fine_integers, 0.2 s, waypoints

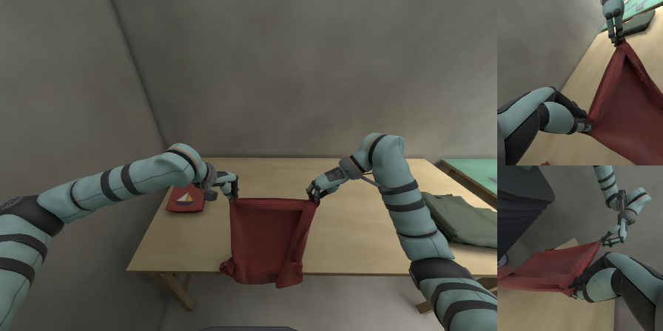R 426 -201 301, 12 8 -99, -10 99 7, 0, tips 10 37 104, 18 40 105, 3 42 106. L 425 47 304, -8 -16 -98, -80 60 -3, 0, tips 14 -35 106, 19 -44 106, 4 -39 105. Base. Head 0 36. Camera 101 0 684, 78 0 -62, 0 -100 0
42616,-20073,30099,-1492,30121,1195,0,1004,3680,10436,1786,3959,10462,266,4244,10605,42526,4669,30361,13361,-26803,1598,0,1359,-3500,10562,1895,-4413,10615,352,-3852,10546,0,0,0,-3,6268

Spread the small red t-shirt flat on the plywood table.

46442,-20153,26677,-1038,30046,1166,0,1824,7116,8334,1475,1714,9145,404,2917,9820,46565,4707,26764,13447,-26833,1646,0,1777,-7409,8288,1408,-1674,9071,449,-2601,9719,-13,17,-3,-2,6341
